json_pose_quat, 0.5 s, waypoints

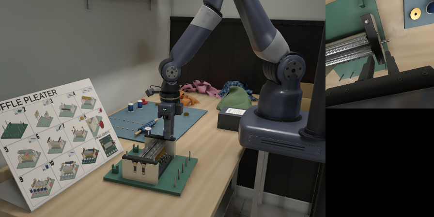R 391 218 103, -1 0 -100, 11 -99 0, 28. Base. Camera 5 1119 510, 40 -87 -31, -91 -42 2
{"arm": {"position": [0.391, 0.218, 0.103], "rotation": [0.000, 0.999, 0.054, -0.006], "gripper": 0.028}, "base": [0.000, 0.000, 0.000]}

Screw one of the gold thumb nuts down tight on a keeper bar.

{"arm": {"position": [0.414, 0.181, 0.124], "rotation": [0.002, 0.968, 0.249, -0.006], "gripper": 0.043}}
